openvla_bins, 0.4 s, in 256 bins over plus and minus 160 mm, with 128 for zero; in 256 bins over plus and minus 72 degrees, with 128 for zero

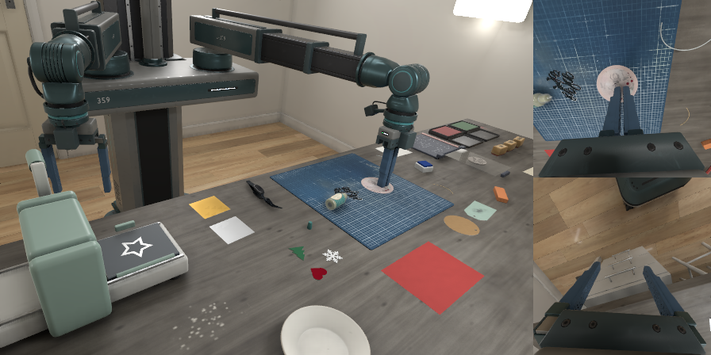R -367 18 685, -9 87 48, 98 -2 21, 80. L 280 9 823, -7 89 45, 79 -23 56, 4. Camera 1154, 9 -87 -48

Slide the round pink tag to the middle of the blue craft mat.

128 128 128 128 128 128 255 123 137 110 128 128 128 22
